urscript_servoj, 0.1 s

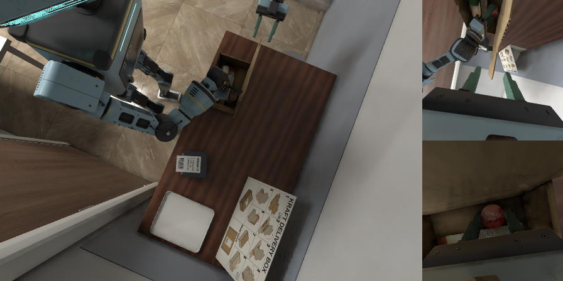R joints 61 6 -67 81 23 -86 66, 521 5 28, 40 -1 -91, -4 -100 -1, 49. L joints 67 23 -13 69 95 -101 115, 567 187 290, -4 -90 -43, 100 -5 1, 50. Torso joints 486. Base. Camera 504 -337 1127, -2 9 -100, 96 28 0
servoj([1.0725, 0.1042, -1.1671, 1.4185, 0.3985, -1.5012, 1.1432]) # right
rq_move(142) # right
servoj([1.1683, 0.4077, -0.2258, 1.2102, 1.6559, -1.7605, 2.0129]) # left
rq_move(140) # left
set_torso([0.486])
set_base([0.000, 0.000, 0.0000])

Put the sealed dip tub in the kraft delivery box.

servoj([1.0725, 0.1068, -1.1656, 1.4281, 0.3991, -1.5082, 1.1444]) # right
rq_move(111) # right
servoj([1.1576, 0.3964, -0.2316, 1.2238, 1.6480, -1.7462, 2.0184]) # left
